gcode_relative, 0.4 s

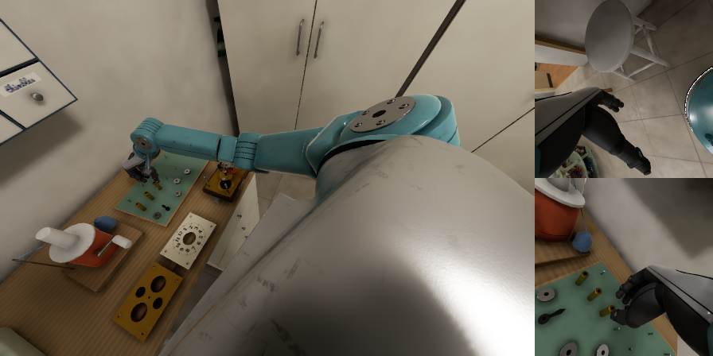R 639 -118 844, 0 0 -100, 87 49 0, 21, tips 15 29 125, 24 65 125, 6 65 125. L 103 306 611, -63 -10 -77, -52 -68 51, 96, tips 15 12 123, 21 -106 124, 4 -106 125. Base. Camera 103 -59 1363, 31 -46 -83, -83 -56 0

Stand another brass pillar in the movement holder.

T1 G91 G1 X0.5 Y-0.7 Z-11.6 A0.0 B0.0 C0.0 S23.4
T1 M100 (thumb) -0.2 -1.0 -0.1
T1 M100 (index) 0.0 0.9 0.0
T1 M100 (middle) 1.0 2.1 0.0
